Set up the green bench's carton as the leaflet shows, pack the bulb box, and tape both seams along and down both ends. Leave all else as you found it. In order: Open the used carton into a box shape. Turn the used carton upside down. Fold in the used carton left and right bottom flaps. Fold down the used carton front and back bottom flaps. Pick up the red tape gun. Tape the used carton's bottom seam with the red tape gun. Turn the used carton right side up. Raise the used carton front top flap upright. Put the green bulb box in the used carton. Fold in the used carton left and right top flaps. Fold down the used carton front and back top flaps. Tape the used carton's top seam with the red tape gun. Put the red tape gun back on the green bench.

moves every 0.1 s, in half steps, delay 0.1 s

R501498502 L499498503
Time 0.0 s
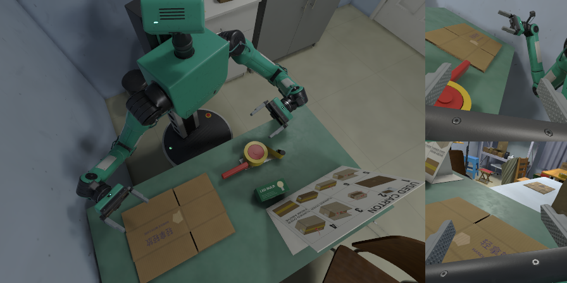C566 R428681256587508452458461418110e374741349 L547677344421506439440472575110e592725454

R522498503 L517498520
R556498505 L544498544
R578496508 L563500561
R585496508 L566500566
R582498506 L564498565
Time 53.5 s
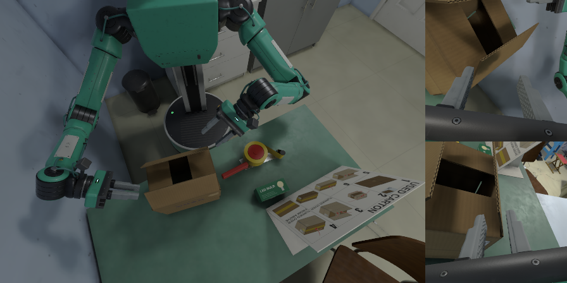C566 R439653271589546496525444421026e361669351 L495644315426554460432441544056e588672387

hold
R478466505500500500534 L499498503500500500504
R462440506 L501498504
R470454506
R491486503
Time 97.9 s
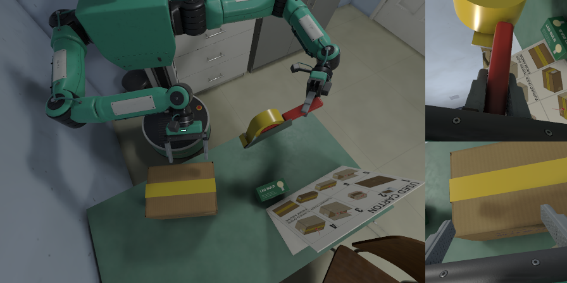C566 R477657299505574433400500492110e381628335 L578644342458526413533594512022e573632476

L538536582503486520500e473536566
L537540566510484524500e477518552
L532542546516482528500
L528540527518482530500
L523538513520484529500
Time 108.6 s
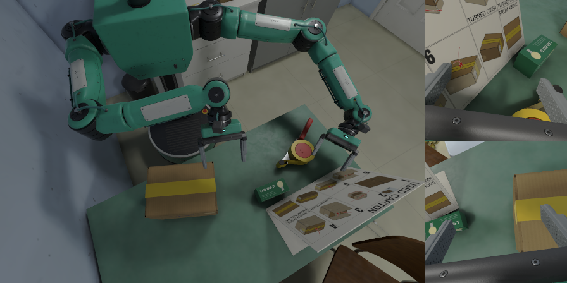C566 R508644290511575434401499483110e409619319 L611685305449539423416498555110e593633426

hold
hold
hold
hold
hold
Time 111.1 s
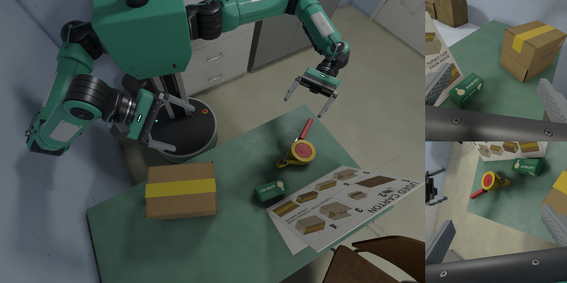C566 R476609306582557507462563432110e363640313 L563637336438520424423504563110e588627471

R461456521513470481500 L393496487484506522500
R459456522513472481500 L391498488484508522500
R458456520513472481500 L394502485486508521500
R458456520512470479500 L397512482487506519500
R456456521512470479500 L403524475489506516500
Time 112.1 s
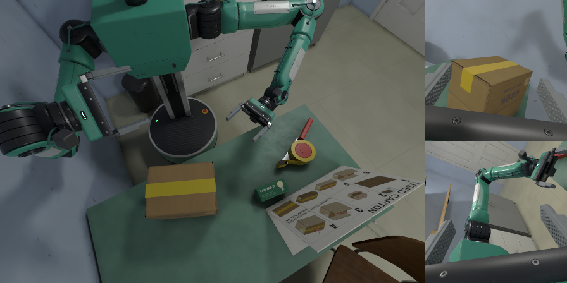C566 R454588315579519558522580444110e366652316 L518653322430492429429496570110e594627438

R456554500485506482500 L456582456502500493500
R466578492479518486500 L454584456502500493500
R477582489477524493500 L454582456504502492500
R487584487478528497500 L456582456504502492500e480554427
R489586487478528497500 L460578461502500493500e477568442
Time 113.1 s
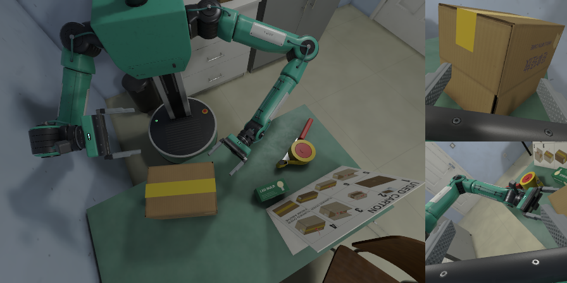C566 R442630308597521513502547412110e339686340 L502685304429500430430500571110e588643411

R486582484478530497500 L498498501
R484580484478528497500
R485580486477528495500
R484582484475528496500
R484580484478528497500
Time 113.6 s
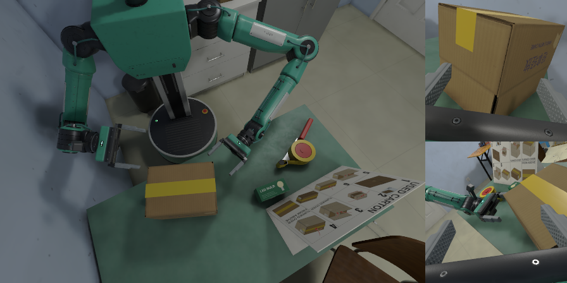C566 R438653304597517482478527406110e329701361 L502685304429500430430500571110e588643411

R482580485478530497500
R483580487477530495500e504550596
R483578487477528495500e513546595
R482580485478528497500
R480580484478530497500
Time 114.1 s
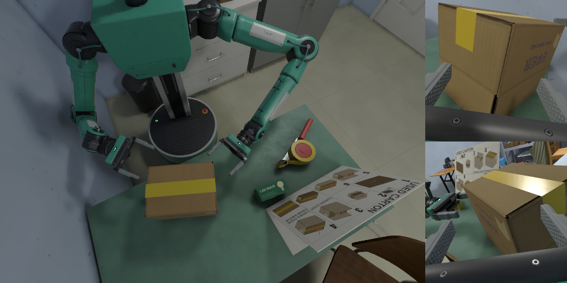C566 R433676299588507454453508412110e329713387 L502685304429500430430500571110e588643411

R483572487478528497500
R489544493487518498500
R496514499
hold
hold
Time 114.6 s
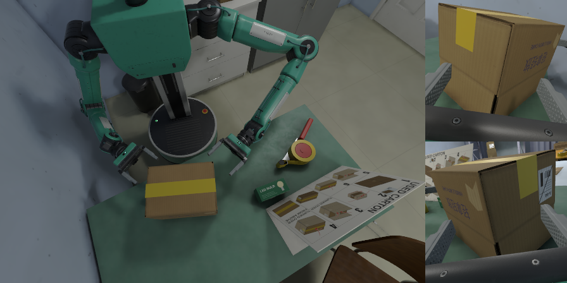C566 R431687297581500442442500419110e331716398 L502685304429500430430500571110e588643411

hold
Le499520509
Le499538522
L499498503e496548525
Le493548523
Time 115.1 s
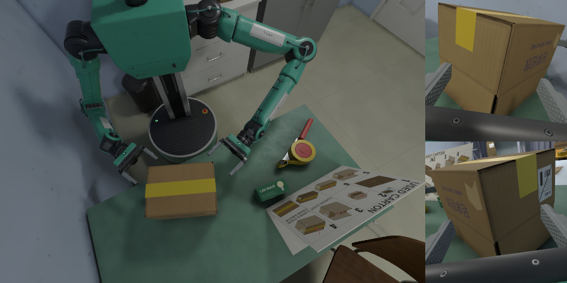C566 R431687297581500442442500419110e332717398 L502685304429500430430500571110e588650415

L496498501e492544521
Le491540518
Le490540516
Le490538516
Le488538515
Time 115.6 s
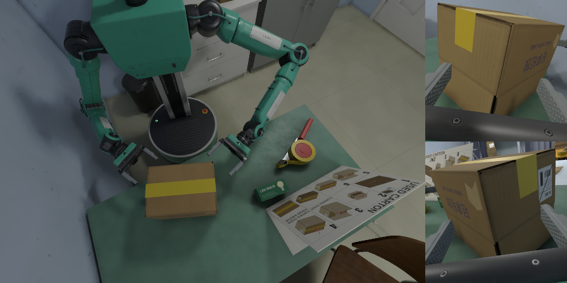C566 R431687297582500442442500418110e332717398 L502685304429500429429500571110e586661421

Le488536515
Le485538513
Le485536511
L496498501e485536511
Le483538512
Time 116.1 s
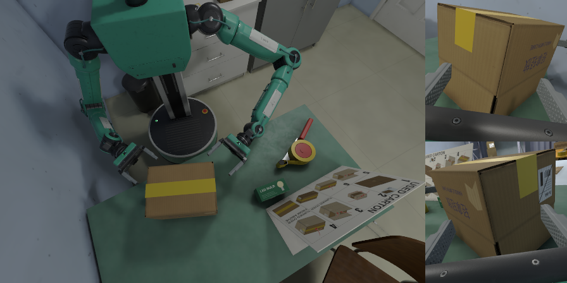C566 R431687297582500442442500418110e332716398 L502685304429500429429500571110e582670425

Le480538511
Le480538511
Le478540509
L496498501500502500500e474544511
Le470546510
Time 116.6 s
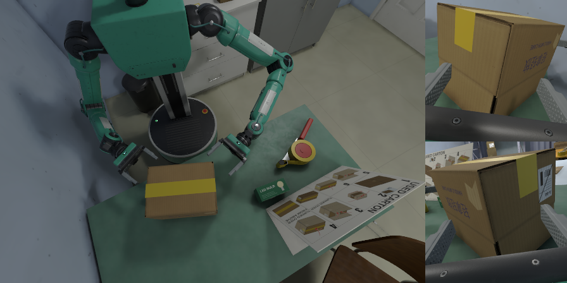C566 R431687297582500442442500418110e332717398 L502685304429500430430500571110e577681428

Le464550512
Le460554511
Le465544509
hold
hold
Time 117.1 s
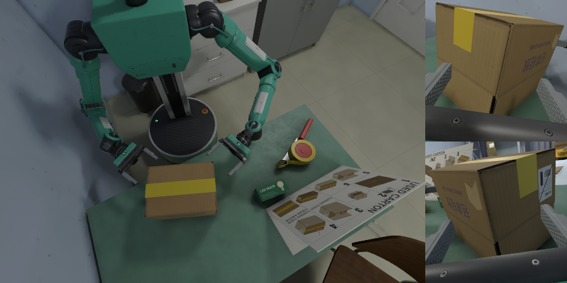C566 R431687297582500442442500418110e332716398 L502685304429500430430500571110e569692431

hold
Le491510499
L496498501e473530502
Le457544504
L496496501e449550504
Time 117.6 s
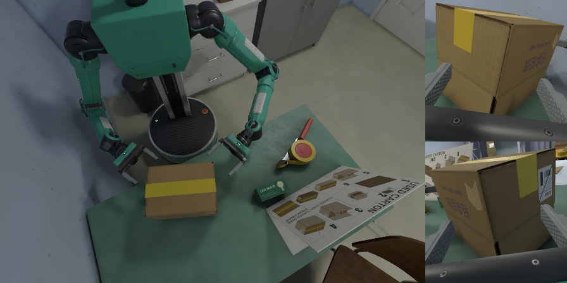C566 R431687297582500442442500418110e332716398 L502685304429500430430500571110e564697432

Le440552503
Le434554499
L498498501e429552496
Le446536495
hold
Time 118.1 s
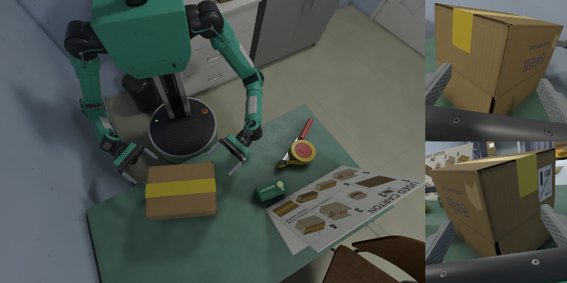C566 R431687297582500442442500418110e332716398 L502685304429500430430500571110e547710432

hold
R527498480 L478498478
R553496461 L456498458
R558496460 L453500453
R547498470 L460500463
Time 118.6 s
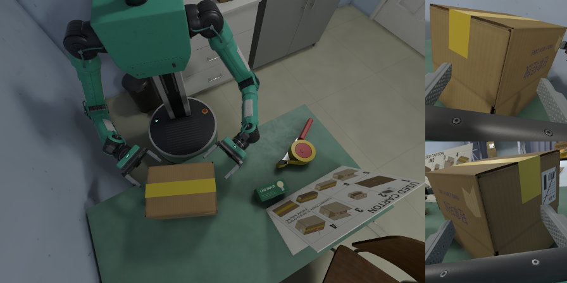C566 R438686292582500442442500418110e342719391 L496685298429500430430500571110e544711424

R534496487 L468496481500502500500
R524496496 L475496494
R518498498 L480498496500500500500
R518498498 L480498498
R518498503499498498500 L479498501
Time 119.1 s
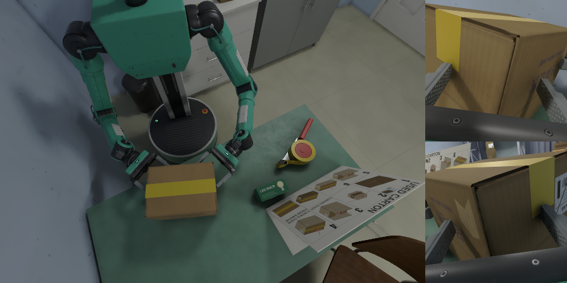C566 R445686288580500440440500420110e350721389 L490685292430500428428500570110e542712420

hold
hold
hold
R512484504509490501500 L484486503509508501500
R511468503520488504500 L487472504518506504500
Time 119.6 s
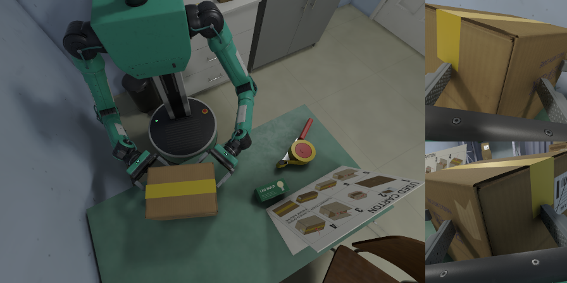C566 R445686287579501439439501421110e353721390 L490685292431501427427499569110e543711420

R511452501527488506500 L489458504527504506500
R510444499534488506500 L488452502534502506500e537464458
R509444495538488506500 L487450500538502506500e529466453
R511450494538490506500 L487456500539502508500
R511458494536490507500 L489462499537502509500
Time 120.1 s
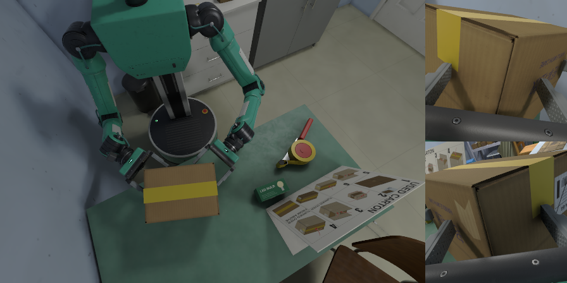C566 R446673285581525447442523422110e360717373 L490673292433519428426472561110e552702411

R510464492535488505500 L489466499536502507500
R509470491537488504500 L489472499536500507500
R509478489537490504500 L489480497537500509500
R509486489537490504500 L489486497537500509500
R511490488537490504500 L490490495537500509500
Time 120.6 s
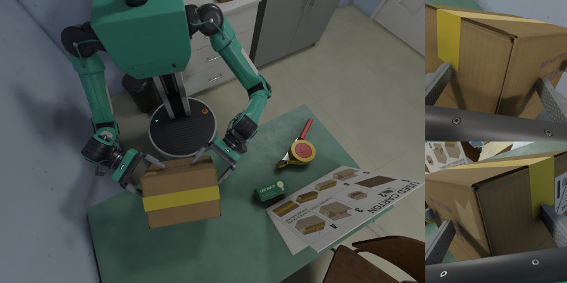C566 R447666281581546464444545431110e364707354 L490668290434538435427448544110e556694400

R510496486537490504500 L492496494537500509500
R510502486537490504500e527464453 L492500494537500511500
R510508486537492504500e530466458 L491504492535500511500
R511512484537492504500e528466463 L493510492535498510500
R511518484537492504500 L492514490535498510500
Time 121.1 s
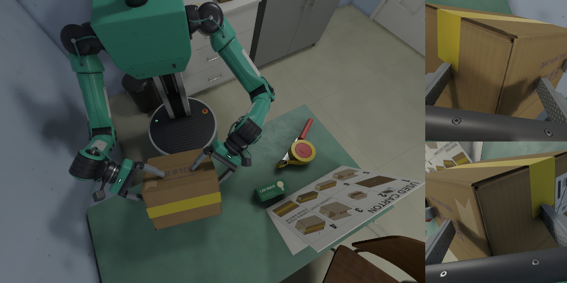C566 R448668275579560486443563447110e370697342 L491669288433554449430431520110e555688390

R511524484539492504500 L492518490537498511500
R511530484539492504500 L494526489537498511500
R511534484537494503500 L494528489535498510500
R511540484537494503500 L494534489535498510500
R511544484537494503500e508466472 L494538489533496510500
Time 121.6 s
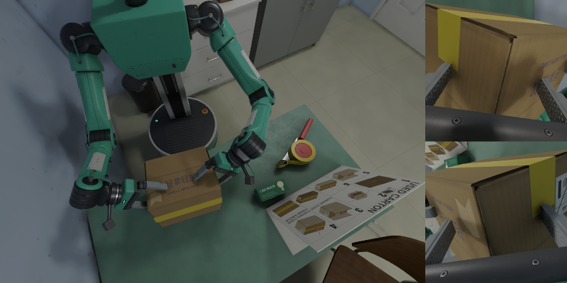C566 R450677269574566512440574468110e374689334 L491677284430564467435425491110e553684382

R510546486530494503500e503472478 L494540489527496510500
R508540491519496500500 L492536494517498507500
R506522500510498499500 L492522501508500506500
R506506506
hold
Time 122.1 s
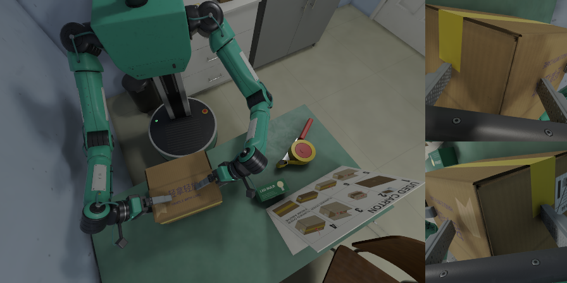C566 R450686267571566525438575479110e375685331 L492684282429565475438424479110e550684380

L492502501
R503496503 L496500501
R487488498 L513492506
R465476490e471482489 L534478514
R441456488497498497500e446470482 L560458522498502501500
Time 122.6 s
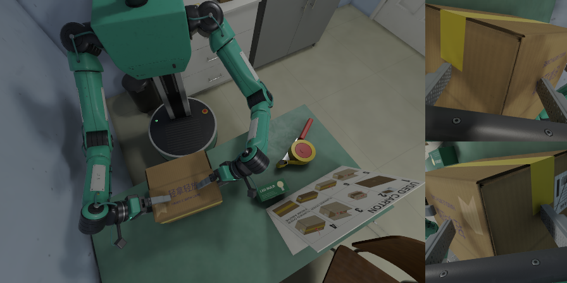C566 R447684266572565525439576479110e372683330 L495683284428564475439424479110e552684382

R432440493492496496500e430462479 L575448528493506498500
R449446513483490493500e441480492 L573462530484512495500
R475460532472484492500 L564486529474518492500
R491468543468482494500 L559498527470520491500
R496468544470482493500 L557498525470522491500e518504530
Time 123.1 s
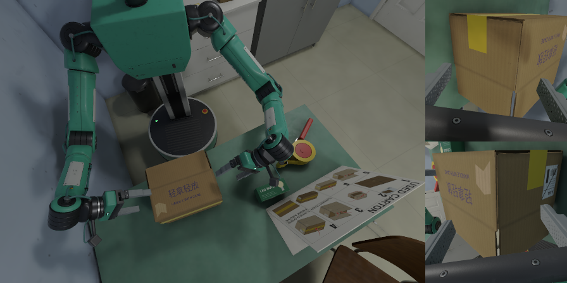C566 R437671271573565519447572455110e358681330 L516676292429564472433426504110e563680390

R494470544470482491500 L552500525472522490500
R494470544470482491500 L552500523472520490500
R494470544468482494500 L552500525472520490500
R494468544468482494500 L553500527472520490500
R494470544470482491500 L553500527470520491500
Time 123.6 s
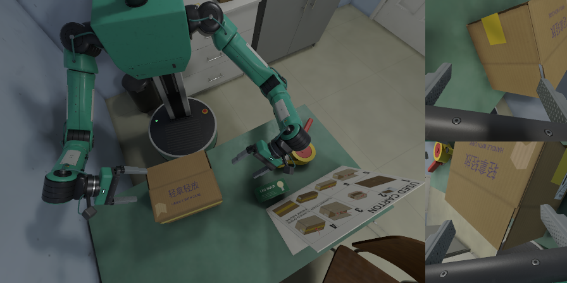C566 R435663281575565513460559430110e351684333 L529676298429563468430437533110e568680400

R494470544470482491500e490514514 L550498523472520492500
R493468542470482493500e493512511 L530498513484512495500
R494470544470482493500 L508498506
R491470543470482491500
R494468544470482491500
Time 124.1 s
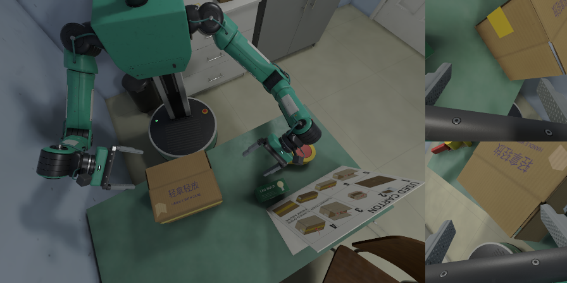C566 R434655293578562507478538410110e347687337 L536676301428561467431445548110e571680405

R494468544468482494500
R494470544468482494500
R494468544470482491500
R494468544470482491500e498506507
R494470544468482494500
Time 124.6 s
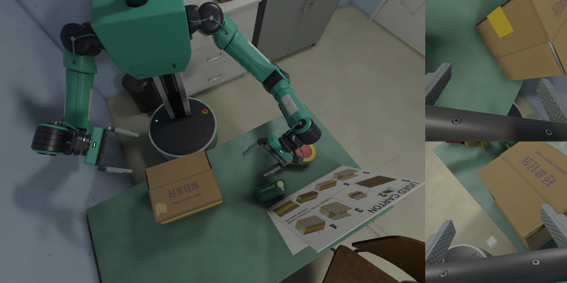C566 R432647304582557502495510401110e344688339 L536676301428561467431445547110e571680405

R496472544468482494500
R497478537468484494500
R500488532466486494500
R502496525465490495500
R506506517465492497500e498520520
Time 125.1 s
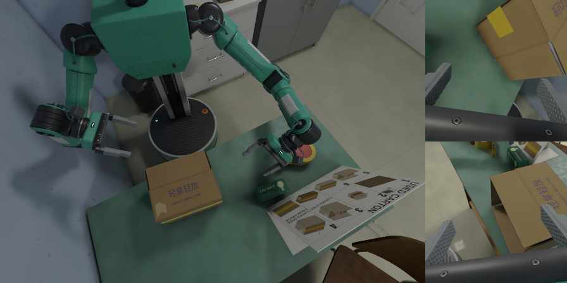C566 R432642314585552494509475404110e342690342 L536676301428561467431445547110e571680404

R509516508465496497500e500526525
R511524503465500497500e496530531
R514530497463502497500e494532538
R515534493463502497500e495534542
R516536492463502497500e496536546
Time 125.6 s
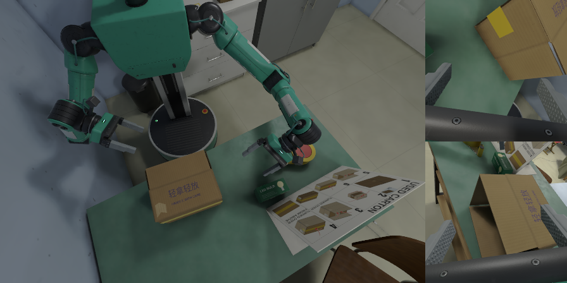C566 R436651313586545477508443418110e340698351 L536676301428561467431445547110e571680404

R516536492463504497500
R516534492463504497500
R515534493464504499500
R515534493466504499500
R515534493465504497500
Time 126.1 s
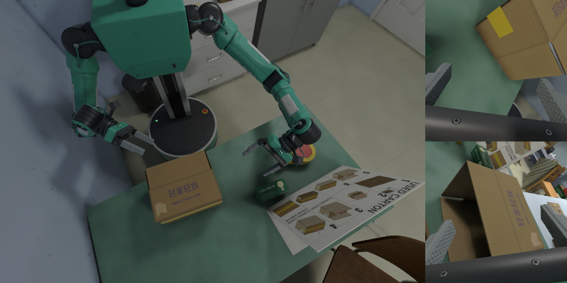C566 R441660311586534462505421439110e338707364 L536676301428561467431445547110e571680404

R515534493463502497500
R515534493463502497500e514534563
R515534493463504497500e520536565
R516532492463504497500e508524556
R515532495463504497500e496514546
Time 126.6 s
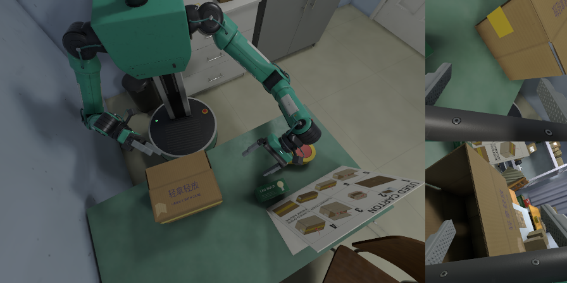C566 R445669308585517451502405470110e340715381 L536676301428561467431445547110e571680404

R515534495463504497500e492510540
R515534495463504497500e490506533
R513530496468504498500
R508518497480502498500
hold
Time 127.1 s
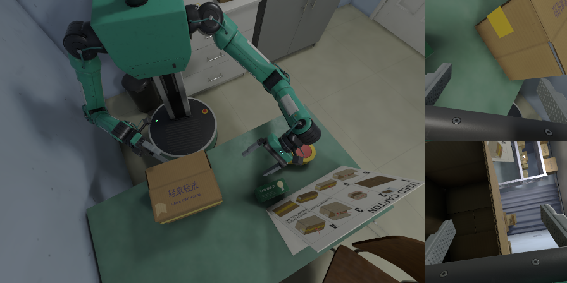C566 R450678307584500446500400500110e337717389 L536676301428561467431445547110e571680404

hold
R497498503500500500500
R502498499500500500460
R526498483500500500460
R551498464500500500460
R561498461500500500469
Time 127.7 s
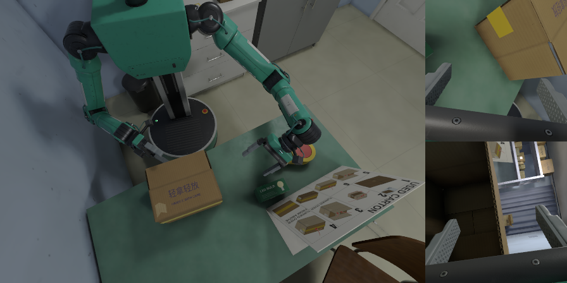C566 R453678304584500446499400500076e344718385 L536676301428561467431445547110e571680404

R553498468
R528498482
R507498496
hold
hold
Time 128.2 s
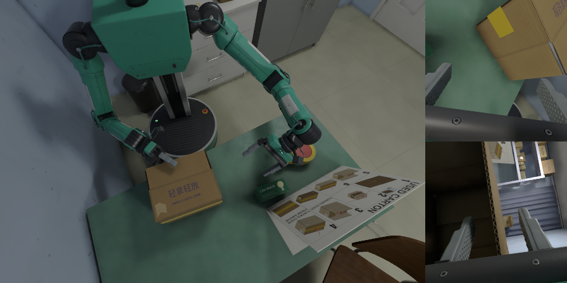C566 R463678298584500446500400500056e351719380 L536676301428561467431445547110e571680404

R498498501500500500460
R498498501500500500460
R497498503500500500460
R497498503
hold
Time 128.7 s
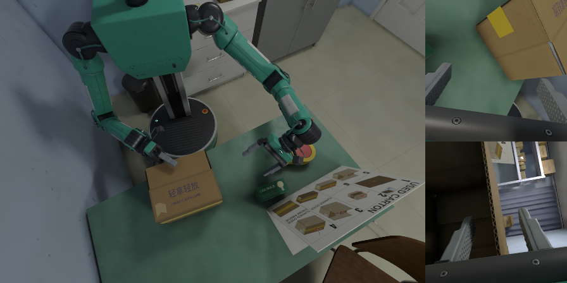C566 R463678298584500446500400500048e351719380 L536676301428561467431445547110e571680404

hold
R498498501500500500463
hold
hold
hold
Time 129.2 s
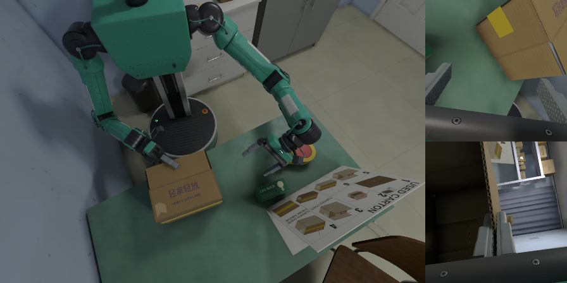C566 R463678298584500446500400500003e352718380 L536676301428561467431445547110e571680404

hold
hold
R503478491515500506500
R506454479530500509500
R508442474535500510500
R508444474533500510500
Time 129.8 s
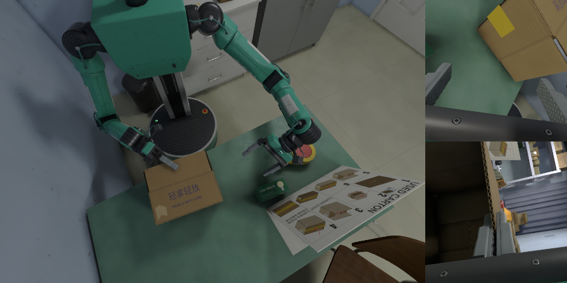C566 R465669293583517447507403479003e360716371 L536676301428561467431445547110e571680404

R510450473533500510500
R510458472533502510500
R511462469531502511500
R510468465531500511500
R511476465533500510500
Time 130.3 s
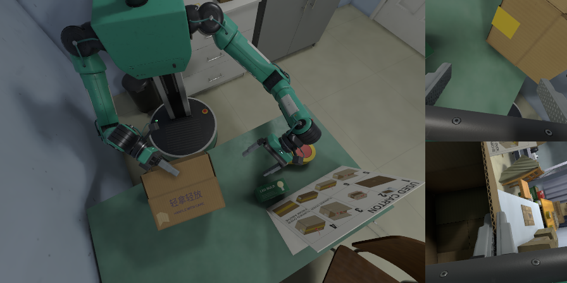C566 R468659284580542457517416449003e373704350 L536676301428561467431445547110e571680404

R510482465533502510500e543450446
R512486466533502510500e543450452
R511494465533502510500e537448454
R511500463533500510500e535450459
R511506463533500510500
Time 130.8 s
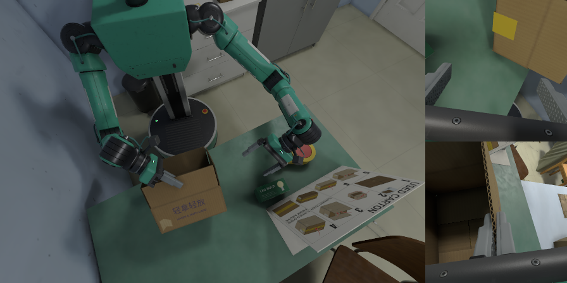C566 R472658275575560471523436427003e384690336 L536676301428561467431445547110e571680405

R511512463533502510500
R511518463533502510500
R511522463533502510500
R511526465533502510500
R510532465533500510500
